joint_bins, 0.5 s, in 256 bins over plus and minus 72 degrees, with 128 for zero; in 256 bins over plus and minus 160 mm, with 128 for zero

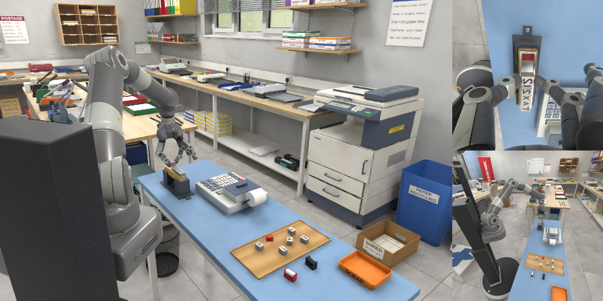R joints -36 48 -30 80 7 67 18, 685 183 133, 3 -2 -100, 82 -57 3, 19, tips 0 -22 175, 30 103 173, 0 20 177, -30 101 173. Torso joints 764. Base. Camera -474 -505 694, 87 32 -36, 35 -94 0

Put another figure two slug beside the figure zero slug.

128 129 129 130 130 123 128 7 128 126 129 128 124 130 128 130 129 128 126 130 128 128 128 128
